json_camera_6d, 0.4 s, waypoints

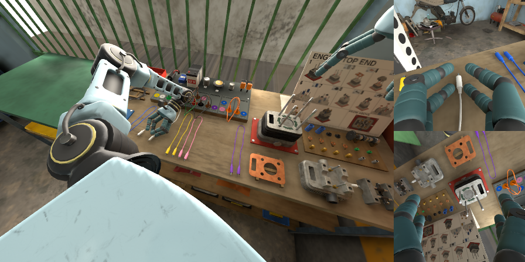R 354 -118 299, 0 59 81, -74 -55 40, 112, tips 19 -66 131, 19 66 131, -19 66 131, -19 -66 131. L -197 1 604, -61 78 -13, -76 -53 39, 15, tips 19 16 131, 19 -16 131, -19 -15 131, -19 14 131. Base. Head 43 54. Camera 1348, 0 -59 -81
{"right": {"position": [0.354, -0.118, 0.299], "rotation": [-0.677, 0.594, -0.434, -0.736, -0.546, 0.401], "gripper": 0.112, "thumb": [0.019, -0.066, 0.131], "index": [0.019, 0.066, 0.131], "middle": [-0.019, 0.066, 0.131], "ring": [-0.019, -0.066, 0.131]}, "left": {"position": [-0.197, 0.001, 0.604], "rotation": [-0.235, -0.336, -0.912, -0.755, -0.527, 0.389], "gripper": 0.015, "thumb": [0.019, 0.016, 0.131], "index": [0.019, -0.016, 0.131], "middle": [-0.019, -0.015, 0.131], "ring": [-0.019, 0.014, 0.131]}, "base": [0.000, 0.000, 0.000], "head": [0.744, 0.938]}

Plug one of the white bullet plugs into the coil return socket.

{"right": {"position": [0.354, -0.118, 0.299], "rotation": [-0.677, 0.594, -0.435, -0.736, -0.545, 0.401], "gripper": 0.112, "thumb": [0.019, -0.066, 0.131], "index": [0.019, 0.066, 0.131], "middle": [-0.019, 0.066, 0.131], "ring": [-0.019, -0.066, 0.131]}, "left": {"position": [-0.199, 0.006, 0.611], "rotation": [-0.194, -0.370, -0.908, -0.774, -0.512, 0.374], "gripper": 0.009, "thumb": [0.019, 0.014, 0.131], "index": [0.019, -0.013, 0.131], "middle": [-0.019, -0.012, 0.131], "ring": [-0.019, 0.012, 0.131]}, "base": [0.000, 0.000, 0.000], "head": [0.744, 0.938]}
